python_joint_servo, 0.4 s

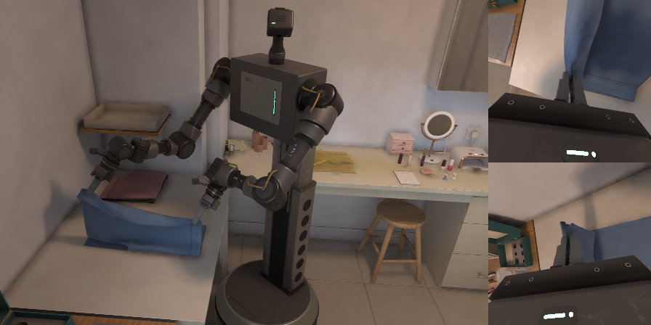R joints 32 9 -11 81 11 -75 49, 719 -322 256, 61 -18 -77, -66 -66 -37, 4. L joints 44 5 -84 97 -75 -85 108, 450 -17 153, 64 -8 -76, -63 -61 -47, 5. Torso joints 905. Base. Camera 1200 1000 1062, -63 -63 -46, -72 69 3
right.servo_j([0.563, 0.155, -0.187, 1.413, 0.185, -1.311, 0.863])
right.gripper.move(0.004)
left.servo_j([0.776, 0.079, -1.475, 1.697, -1.306, -1.478, 1.877])
left.gripper.move(0.005)
torso.move(0.905)
base.move(0.000, 0.000, 0.000)

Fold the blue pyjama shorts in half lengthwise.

right.servo_j([0.666, 0.120, -0.265, 1.284, 0.220, -1.287, 0.895])
right.gripper.move(0.000)
left.servo_j([0.794, 0.128, -1.462, 1.727, -1.238, -1.451, 1.797])
left.gripper.move(0.004)
